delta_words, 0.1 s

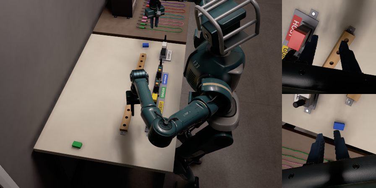R 91 942 1404, 1 100 0, -91 1 -42, 19. L -2 996 765, 0 99 -17, -99 -2 -10, 42. Base. Camera 1995, 1 75 66, 100 -1 0

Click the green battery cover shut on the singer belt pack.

R right 0 tipaway 0 L left 59 down 17 near 21 tipaway 5 ccw 14 tipleft 1
